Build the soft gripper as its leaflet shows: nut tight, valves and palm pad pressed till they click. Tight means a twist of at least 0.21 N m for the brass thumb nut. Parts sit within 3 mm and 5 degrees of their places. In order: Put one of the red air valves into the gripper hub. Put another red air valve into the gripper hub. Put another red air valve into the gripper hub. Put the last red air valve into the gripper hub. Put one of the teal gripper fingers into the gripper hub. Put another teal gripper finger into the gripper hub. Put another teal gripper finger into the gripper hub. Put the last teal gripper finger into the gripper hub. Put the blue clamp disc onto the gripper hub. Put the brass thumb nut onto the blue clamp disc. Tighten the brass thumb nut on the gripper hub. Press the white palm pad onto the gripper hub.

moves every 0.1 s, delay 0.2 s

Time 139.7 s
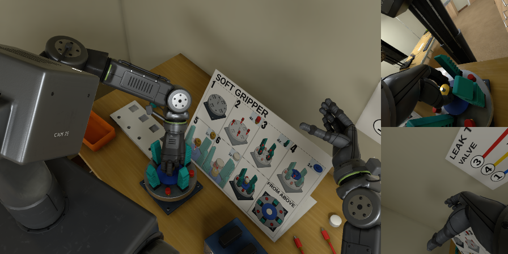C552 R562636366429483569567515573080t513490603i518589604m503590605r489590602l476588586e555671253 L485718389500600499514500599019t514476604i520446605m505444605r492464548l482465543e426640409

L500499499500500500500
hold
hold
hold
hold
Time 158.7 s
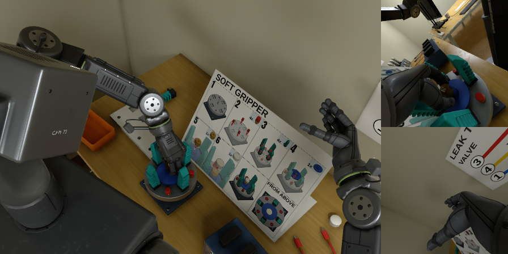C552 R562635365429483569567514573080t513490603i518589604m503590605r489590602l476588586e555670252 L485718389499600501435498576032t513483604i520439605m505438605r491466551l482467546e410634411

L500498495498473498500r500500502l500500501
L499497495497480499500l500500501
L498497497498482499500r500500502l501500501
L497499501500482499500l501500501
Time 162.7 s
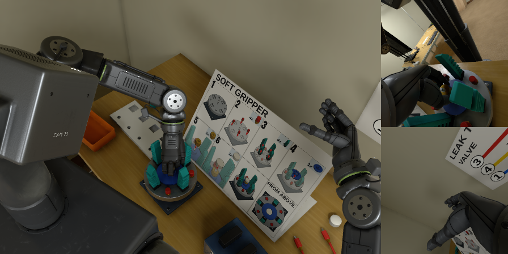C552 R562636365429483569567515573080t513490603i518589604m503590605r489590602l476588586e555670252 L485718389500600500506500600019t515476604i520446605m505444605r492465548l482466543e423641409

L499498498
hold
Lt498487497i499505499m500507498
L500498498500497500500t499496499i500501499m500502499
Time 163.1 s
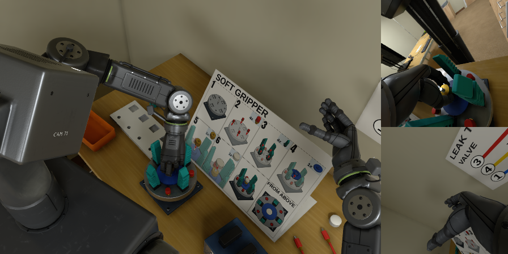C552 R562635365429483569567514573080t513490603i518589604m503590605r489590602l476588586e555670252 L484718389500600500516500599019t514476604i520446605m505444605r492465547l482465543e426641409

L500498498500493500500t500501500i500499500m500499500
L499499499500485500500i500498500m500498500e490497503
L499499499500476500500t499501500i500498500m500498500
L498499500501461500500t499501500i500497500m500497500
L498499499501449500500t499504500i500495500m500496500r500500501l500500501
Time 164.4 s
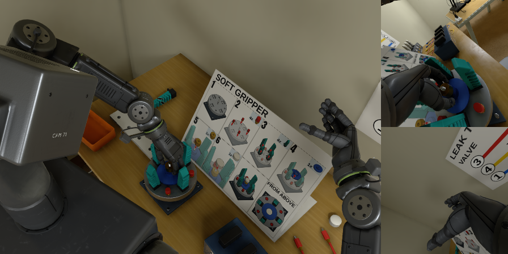C552 R562635365429483569567514573080t513490603i518589604m503590605r489590602l476588586e555670252 L485719389499600502416498554033t513483604i520438605m506438605r492466553l481466547e409629412

L497498496498482499500l501501503
L497499501500482499500r500500501
L498499502501482499500
L499499502501482500500
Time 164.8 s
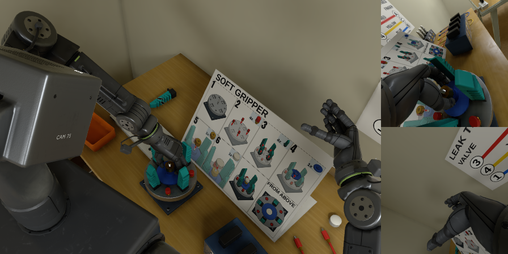C552 R563636365429483569567515573080t513490603i518589604m503590605r489590602l476588586e556670252 L485718387499600499405499530033t513484604i520438605m506438605r492466555l482467549e408627412

L500500500501474500500
L500500500501460500500
L499500500501446499500
L499499501501437499500e501548487
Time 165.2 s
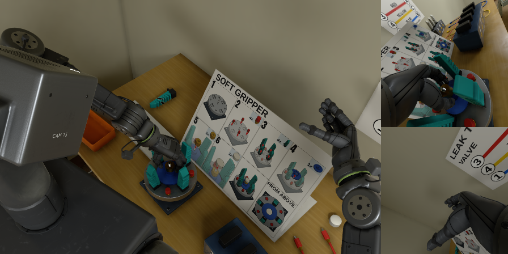C552 R562635365429483569567514573080t513490603i518589604m503590605r489590602l476588586e556670252 L485718388499600500401499510033t513484604i520438605m506438605r492466556l482468550e400637411

L499498501501444498500
L500498501501463498500
L500498500
L499499499501493500500
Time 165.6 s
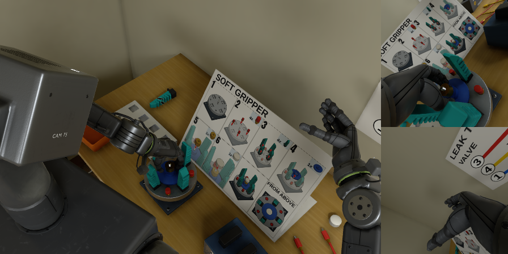C552 R562635365429483569567514573080t513490603i518589604m503590605r489590602l476588586e555670252 L484718388498600499412498453033t513484604i520438605m506438605r492466556l482468550e398652407

L498499499501498500500
L498500499
hold
L499500499
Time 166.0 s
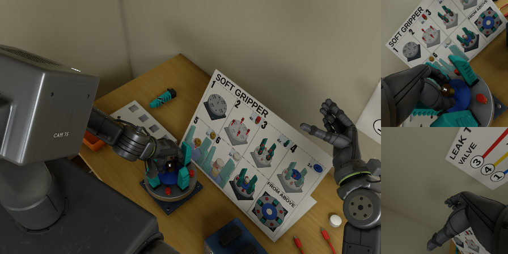C552 R562636365429483569567515573080t513490603i518589604m503590605r489590602l476588586e555670252 L485718388500600500421500439033t513484604i520438605m506438605r492466556l482468550e399655406

L499500499500501500500t500495500i500504500m500505500
L500500500t500490500i500510500m500509500
L500500500500504500500t500495499i499501500m500502500r500500499l500500499
L499499500500509500500t499500500i499500500r499500500l500499500
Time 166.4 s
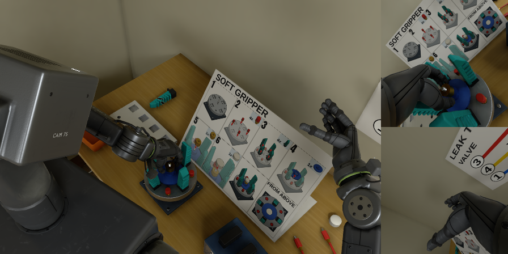C552 R562636365429483569567515573080t513490603i518589604m503590605r489590602l476588586e555670252 L485718388500600500421500439028t513481604i520440605m506441605r492466556l482468550e399655406

L499500499500522500500t500494498i499502499m499503499r500500499
L499500500499540500500t501486497i499507499m499508498r500500498l500500498e489472508
L498500499499555500500t502479494i499511498m499511497l500500498
L498500498499565500500r500500497l501500498
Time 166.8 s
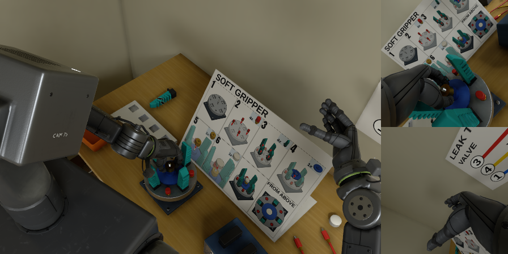C552 R562636365429483569567514573080t513490603i518589604m503590605r489590602l476588586e555670252 L485718388499600500413500451023t513478604i520443605m505443605r492466555l482467550e398654406

L499499499499561499500t501481494l501500498e529436514
L499499500499549498500i499510497m501511496r500500498
Re500501501 L499498502499536498500i499508497r500500498l500500498e547438506
L499498503500527499500
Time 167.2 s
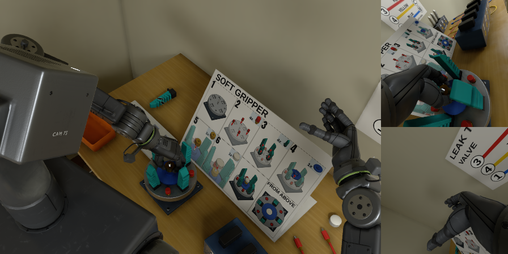C552 R562636366429483569567515573080t513490603i518589604m503590605r489590602l476588586e555670252 L485718388498600500401498514019t512476604i520446605m504444605r492466552l483467547e399640410

L500498503501524499500i499506498r500500498l500500498
L500499502501525499500
L499499501500537500500i499508498r500500498l500499498e491537499
L499499501499551500500
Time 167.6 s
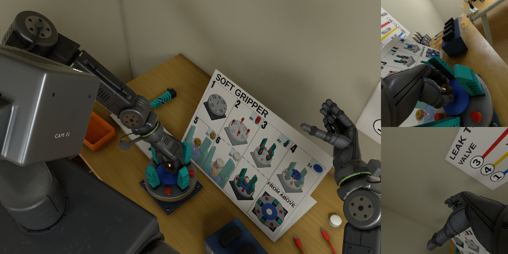C552 R562636365429482569567514573080t513490603i518589604m503590605r489590602l476588586e555670252 L485718388499600500411499545019t515477604i520445605m506444605r492467550l482467545e410626412

L499499500499562500500e521533496
L500499499498568499500
L500499499498570499500t498482494i498509497r500499499l500499499e549513493
L500499499498568499500
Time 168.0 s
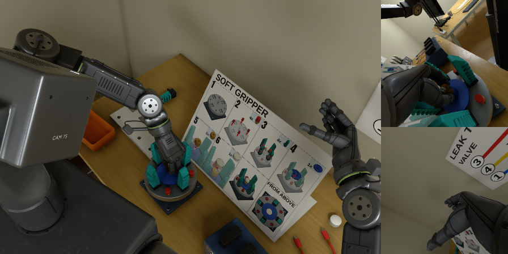C552 R562635365429483569567514573080t513490603i518589604m503590605r489590602l476588586e556670252 L485718389499600501445498584019t515476604i521445605m506444605r492467548l482466544e409637411

L500498499499552500500
hold
Lr499499500
hold
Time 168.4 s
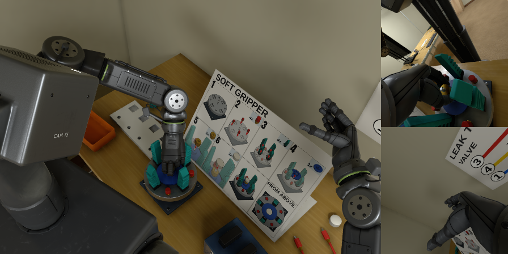C552 R562636366429483569567515573080t513490603i518589604m503590605r489590602l476588586e556670252 L485718389501600499509501600019t515476604i520445605m506444605r492466547l482465543e423640409

hold
hold
L499499499501498500500t498485495i499506498m499508497e501497500
L499499499501494500500t499494498i499502499m500503499
L499499499500486500500t500501500i500499500m500499500
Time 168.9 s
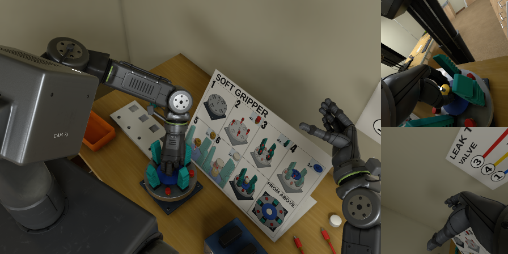C552 R562635365429483569567514573080t513490603i518589604m503590605r489590602l476588586e556670252 L485718389500600499516501599019t515476604i520445605m506444605r491465547l482465543e426641409

L500499499500477500500t500501500i500499500
L499499499500463500500t500501500i500498500m500498500e472496506
L499499499500450500500t500501500i500498500m500497500
L498499500500440500500t500504500i500495500m500495500r500500501l500500501
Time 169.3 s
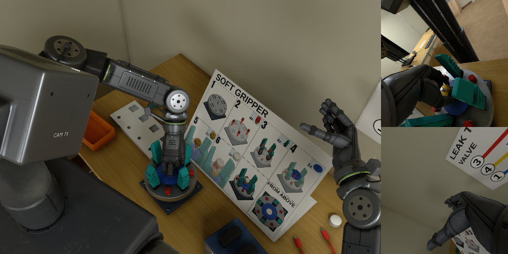C552 R562636365429483569567514573080t513490603i518589604m503590605r489590602l476588586e555670252 L485718389500600500504500600023t515479604i520444605m505443605r491465547l482465543e424640409

L498499500500436500500t499505500i500495500r500502502l500501503e461484505
L497499499499440500500t499503500r500501505l500501502
L498499499500445499500l501502504e483471503
L500499499500451498500t499500500r500500503l500500503
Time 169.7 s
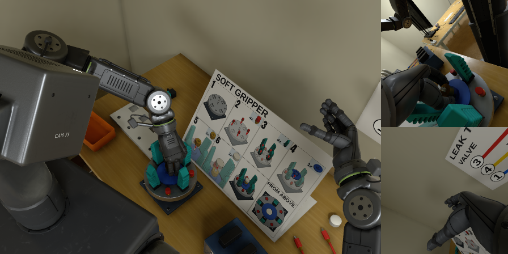C552 R562636365429483569567514573080t513490603i518589604m503590605r489590602l476588586e555670252 L485718389499600501449499586031t514482604i520439605m505439605r491465548l481465544e412637411

L500498498499462498500e522454499
L499497495498471498500r500500502l500500501
L498497495497478499500l500500501
L498499497499479500500
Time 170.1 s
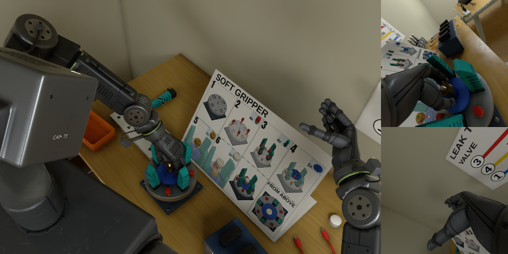C552 R562635365429483569567514573080t513490603i518589604m503590605r489590602l476588586e556670252 L485719389499600502411498545033t513483604i520438605m505438605r491466553l481466548e411625412

L498499501500479499500r500500502l501500501
L498499502501479499500
L499499501501472500500
L500500501501458500500l500501501
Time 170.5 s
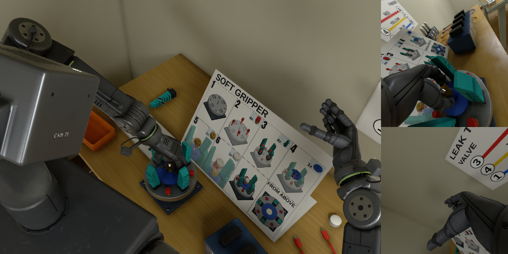C552 R562636365429483569567514573080t513490603i518589604m503590605r489590602l476588586e555670252 L485718388499600499403499523033t513483604i520438605m505438605r491466555l482466549e404632412

L500500501501445500500e487551487
L499499502501437499500
L499497501501444498500
L499498500501462498500
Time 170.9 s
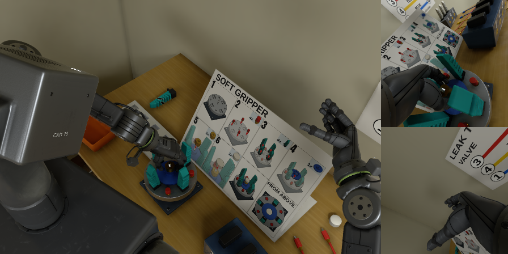C552 R562636365429483569567515573080t513490603i518589604m503590605r489590602l476588586e555670252 L485719388498600499401498485033t513483604i520438605m505438605r491466556l482467550e397645409

hold
hold
hold
L499499499
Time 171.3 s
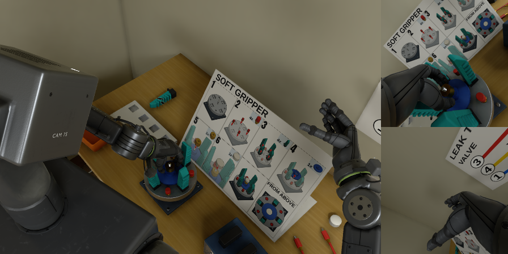C552 R562636365429483569567514573080t513490603i518589604m503590605r489590602l476588586e555670253 L485718388500600499420500440033t513483604i520438605m505438605r491466556l482467550e399655406

hold
L499499499501501500500t500495500i500505500m500505500
L499500499501502500500i500510500m500510500
L499500500501505500500t500495500m500505500
L499500500500509500500t500496500i500504500m500505500e498492503
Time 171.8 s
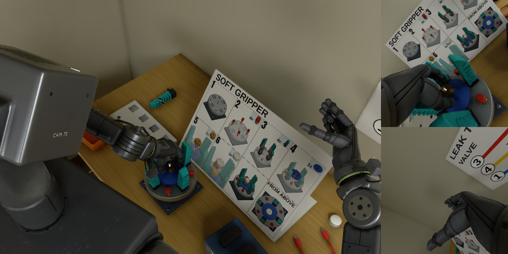C552 R562635365429483569567514573080t513490603i518589604m503590605r489590602l476588586e555670252 L485718388500600500421500439031t513483604i520439605m505439605r491466556l482467550e399656406

L499500499500521500500t500496499i499500499m500502499r500500499
L498500499500539500500t501488497i499504499m500505498r500500498l501499498
L498500499500555500500t501481494i498508497m499509496r500500497e495459511
L498500498499565500500
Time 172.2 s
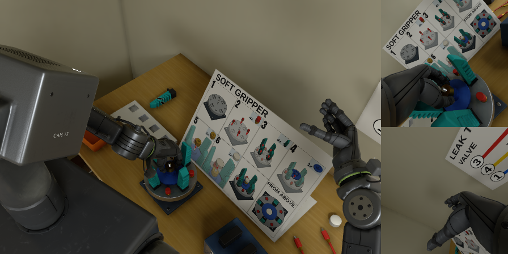C552 R562636365429483569567515573080t513490603i518589604m503590605r489590602l476588586e555670252 L485718388500600500415500447023t513479605i520444605m505444605r491466556l482467550e398654406

L499499499499561499500t501482494i499510497m500510496r500500498l500500498
L499499499499549499500r500500498
Re500501501 L499498501499536499500i499508498r500500498l500500498e549438505
L499498503501527499500t504482494i499506498r500500498l500500498
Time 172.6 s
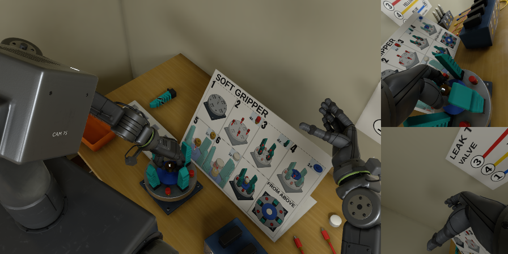C552 R562636366429483569567515573080t513490603i518589604m503590605r489590602l476588586e555670252 L485719388499600500400499507019t512476604i520445604m504444605r491466553l482466548e399639410

L500498503501524499500e515491501
L500499501501525500500t503486496i499505499m499509497r500500498l500499498
L499499500500537500500t500487496m499508497r500499498
L499499500499551500500t499484495i499507498m499508497r500499498l500499498e500543497
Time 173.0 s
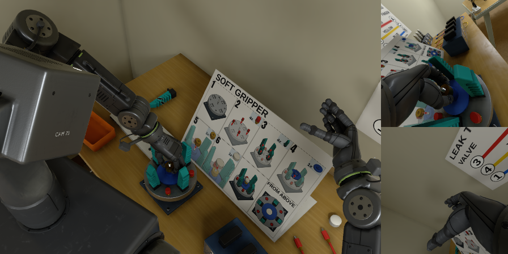C552 R562636365429483569567514573080t513490603i518589604m503590605r489590602l476588586e555670252 L485718388500600500409500542019t514477604i520445605m506444605r492467551l482466545e411625412

L499499500499562500500t498482494i499509497m500509497r500499498
L499499500499568500500e536524495
L499499499499570500500r500499499
L499499499499568500500e554508491
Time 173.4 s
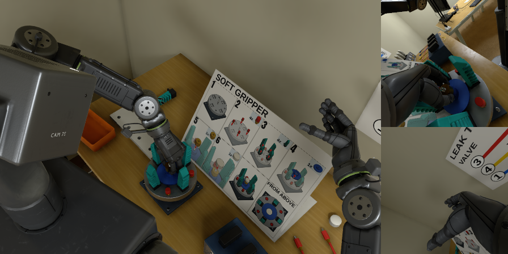C552 R562635365429483569567514573080t513490603i518589604m503590605r489590602l476588586e555670253 L485718389499600502438498578019t515476604i520445605m504444605r492466548l482465543e410636411

L500498499499552500500
hold
hold
hold
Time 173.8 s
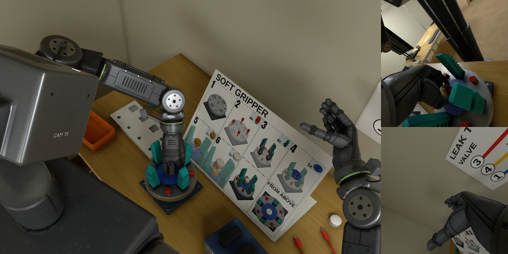C552 R562636365429483569567515573080t513490603i518589604m503590605r489590602l476588586e555670253 L485718389501600500504500600019t514477604i520445605m505444605r492465547l482465543e423640409

L499499499t497483494r500499499
hold
Lt498486496i499507498m500508497r500499500
L499499499500498501500t499495499i499502500m500503499r500501500
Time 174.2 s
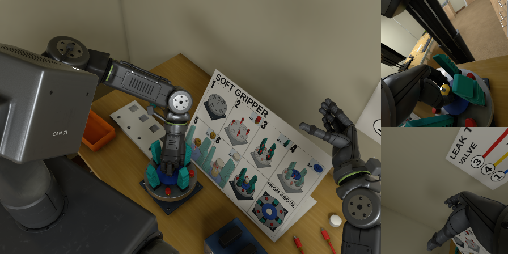C552 R562635365429483569567514573080t513490603i518589604m503590605r489590602l476588586e555670252 L485718389501600500515500599019t514477604i521445605m505445605r492465547l482465543e426640409

L499499499500495501500t501500500i500499500m500499500
L499499499500487500500t501501500i500499500
L499499499501479500500t500501500i500498500m500498500e485497504
L498499499501464500500t500502500i500497500m500498500
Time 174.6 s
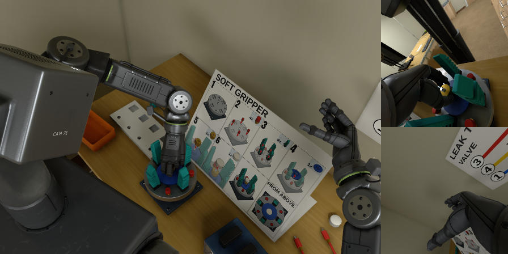C552 R562635365429483569567514573080t513490603i518589604m503590605r489590602l476588586e555670252 L485718389500600500514500599021t514478604i520445605m505444605r492465547l482465543e426640409

L498499500500451500500t500504500i500495500m500495500r500500501l500500501e464492507
L498499500500441500500t499504500r500501503l500500502
L498499500500436499500r500501506l500501502e461484505
L498499499500440499500i499499500l501502505
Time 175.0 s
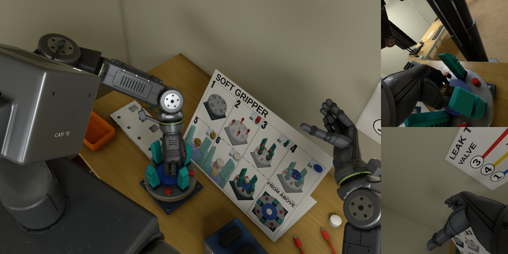C552 R562636365429483569567515573080t513490603i518589604m503590605r489590602l476588586e555670252 L485718388499600501482499598027t514481604i521441605m505441605r492465547l481465543e419639410

L498499499500446498500t499500500i499499500l500501503
Re501500502 L500499499500452498500r500500502l500500503e505461501
L500499499500461498500r500500502e521456499
L499498495498471498500
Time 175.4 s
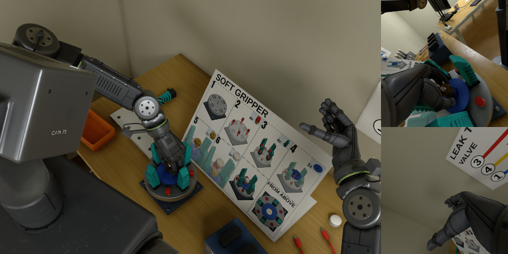C552 R562635365429483569567514573080t513490603i518589604m503590605r489590602l476588586e555670252 L485719389499600502426498567033t514484604i520439605m505438605r492466553l482467547e409632412

L499497495497478499500r500500502l501501502
L498498496498481499500r500500501
L497499500500481499500
L497499502500481499500
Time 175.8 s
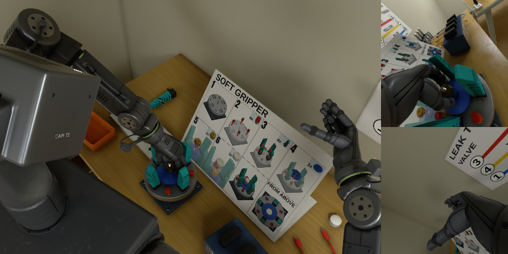C552 R563636365429482569567515573080t513490603i518589604m503590605r489590602l476588586e555670252 L485719388500600501407499535033t513483604i520438605m505438605r492466555l482467549e410625412

L499499502500481499500
L500500501500472500500
L500500500501458500500e482543490
L499499500501445500500
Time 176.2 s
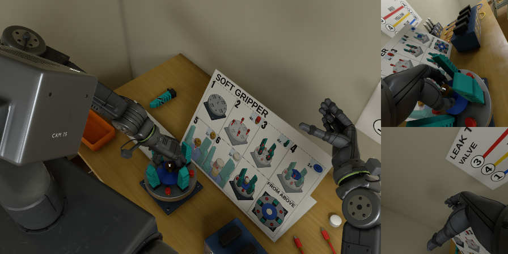C552 R562635365429483569567514573080t513490603i518589604m503590605r489590602l476588586e555670252 L485718388500600500401500516033t513483604i520438605m505438605r492466556l482468550e401636411

L499498501501437499500
L499498501501446498500
L500498500501464498500
hold
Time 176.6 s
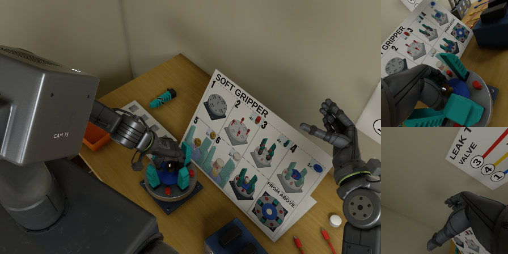C552 R562635365429483569567514573080t513490603i518589604m503590605r489590602l476588586e555670252 L485719388498600499406498467033t513483604i520438605m505438605r492466556l482468550e397649408

hold
hold
hold
hold
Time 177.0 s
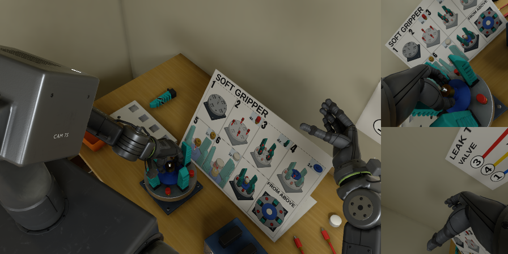C552 R562636365429483569567515573080t513490603i518589604m503590605r489590602l476588586e555670253 L485718389500600500421500439033t513483604i520438605m505438605r492466556l482468550e399656406

L498500499501501500500t500494500i500505500m500505500
L498500499501503500500t500490500i500510500
L498500500500507500500t500496500i500507500m500505500
L499500500500514500500t500501500i500504500m500505500e495489503
L499500500500531500500i500499500m500505500
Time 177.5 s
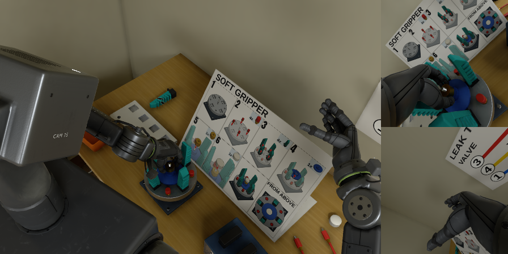C552 R562636365429483569567514573080t513490603i518589604m503590605r489590602l476588586e555670252 L485718388500600501420500440025t513479604i520442605m505442605r492466556l482468550e399656406

L498500499500548501500t500494499i500503499m500501499
L497500498499561501500t501486497i499507498m500504498r500500498l500500498e501452513
L498499497499565500500t501479494i499511497m500507496
L499498498499556499500t502481494i498512497m500510496r500500497l501500498e536432514
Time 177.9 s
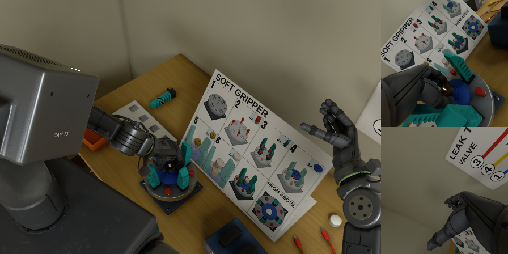C552 R562636365429483569567515573080t513490603i518589604m503590605r489590602l476588586e555670252 L485719389499600501407499463023t513479604i520443606m505445605r492466556l482468550e397651407

L499498499499543498500t504482494m500511496l501500498
L499498501500531499500t507482494r500500498e545446503
Re500499502 L499498502501526499500r500500498l500500498e525476501
L499498501501525500500t507481494r500500498l500500498
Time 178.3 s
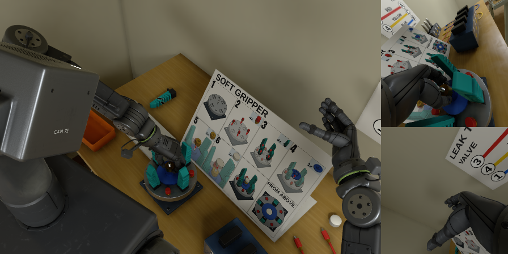C552 R562636366429483569567515573080t513490603i518589604m503590605r489590602l476588586e555670252 L485719388499600500403499526020t509477604i520445605m504444605r492466553l483467548e404632412

L499498500500534500500
L498499499499547500500t502481493m500508497r500500498l500499498e496541498
L497499499499560500500
L498498499499567499500
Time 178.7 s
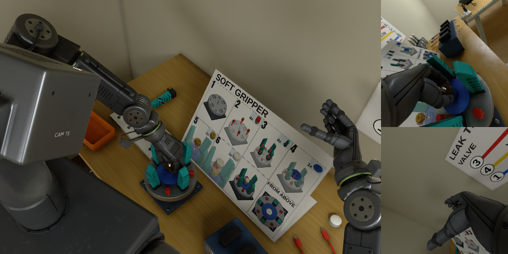C552 R562636365429483569567514573080t513490603i518589604m503590605r489590602l476588586e555670252 L485719389499600502415498553020t514477604i520444606m504446604r492466551l483467545e409629412

L498498498498570499500t501483494i499513496r500499498l500499499e543520493
L498498498498570500500e554508491
L498498499499557500500
L498498499500536500500
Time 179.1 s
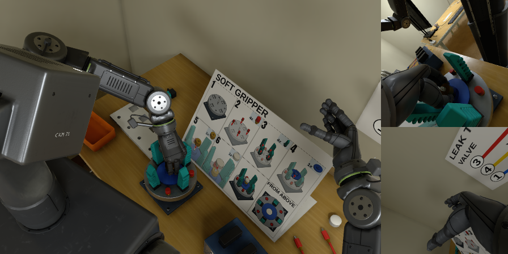C552 R562636365429483569567515573080t513490603i518589604m503590605r489590602l476588586e555670252 L485719389500600501466499594019t514476604i520443606m504445605r492466549l482466544e414640411

Lt501481494r499499499l500499499
hold
Lt500483495i498510497m501506498
Lt501481493i498511496m501507497r500499500
